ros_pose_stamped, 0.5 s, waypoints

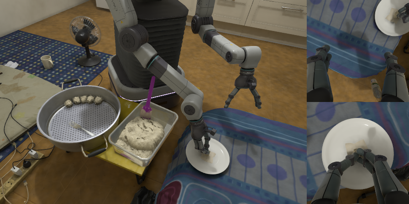R 724 20 241, 44 23 -87, 46 -89 0, 0, tips 0 -6 147, 12 5 148, -12 3 147. L 638 251 372, 37 -7 -93, -41 -91 -10, 126, tips 0 75 146, 12 -74 147, -12 -74 147. Camera 1085 -425 994, -67 31 -68, 38 92 5
right_pose: {position: {x: 0.7243, y: 0.0196, z: 0.2415}, orientation: {x: -0.939, y: -0.229, z: -0.250, w: 0.062}}
right_gripper: {position: 0.0000}
right_thumb: {thumb_x: 0.0000, thumb_y: -0.0061, thumb_z: 0.1469}
right_index: {index_x: 0.0115, index_y: 0.0050, index_z: 0.1480}
right_middle: {middle_x: -0.0115, middle_y: 0.0025, middle_z: 0.1472}
left_pose: {position: {x: 0.6380, y: 0.2513, z: 0.3718}, orientation: {x: -0.957, y: 0.215, z: -0.192, w: 0.008}}
left_gripper: {position: 0.1261}
left_thumb: {thumb_x: 0.0000, thumb_y: 0.0749, thumb_z: 0.1456}
left_index: {index_x: 0.0115, index_y: -0.0740, index_z: 0.1466}
left_middle: {middle_x: -0.0115, middle_y: -0.0740, middle_z: 0.1466}

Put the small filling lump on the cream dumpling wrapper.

right_pose: {position: {x: 0.7243, y: 0.0195, z: 0.2371}, orientation: {x: -0.939, y: -0.229, z: -0.250, w: 0.062}}
right_thumb: {thumb_x: 0.0000, thumb_y: -0.0031, thumb_z: 0.1449}
right_index: {index_x: 0.0115, index_y: 0.0020, index_z: 0.1460}
right_middle: {middle_x: -0.0115, middle_y: 0.0015, middle_z: 0.1462}
left_pose: {position: {x: 0.6380, y: 0.2507, z: 0.3719}, orientation: {x: -0.957, y: 0.216, z: -0.192, w: 0.008}}
left_thumb: {thumb_x: 0.0000, thumb_y: 0.0745, thumb_z: 0.1459}
left_index: {index_x: 0.0115, index_y: -0.0741, index_z: 0.1465}
left_middle: {middle_x: -0.0115, middle_y: -0.0741, middle_z: 0.1465}
